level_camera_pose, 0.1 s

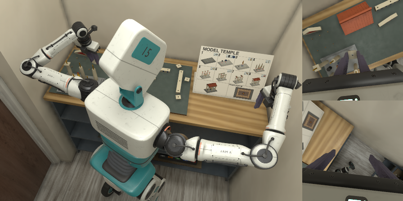R 548 911 606, 9 100 3, 26 0 -97, 128. L -315 964 1034, 10 98 19, 90 -1 -44, 30. Base. Camera 2030, 1 79 61, 100 -2 0
R637728401509600503526500403128 L421741509510598519590499456030 B500500500

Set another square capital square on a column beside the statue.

R637728401509600502526500403128 L407741511506598520595500469019
